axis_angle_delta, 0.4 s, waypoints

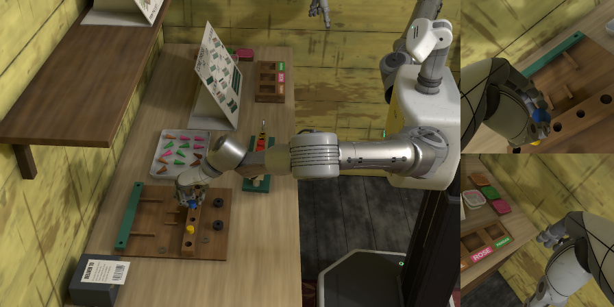R 347 -609 332, 0 0 -100, 42 -91 0, 104, tips 9 -10 133, 25 112 135, 7 113 135, -11 113 131. L 706 231 108, 0 0 -100, -100 -8 0, 17, tips 16 -32 134, 26 -65 136, 7 -67 135, -11 -44 63. Base. Camera 447 1370 1189, 10 -78 -61, -99 -12 0

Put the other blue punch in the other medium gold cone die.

right position: 0.0 -0.1 0.0
left position: -3.1 -6.8 5.3; rotation: 0.65 0.05 -0.76 0.7; gripper: 0.2; thumb: 0.1 -1.4 -0.4; index: -0.2 0.8 -0.3; middle: -0.1 0.6 -0.2; ring: 0.0 -0.1 -0.3
base: 0.0 0.0 0.0
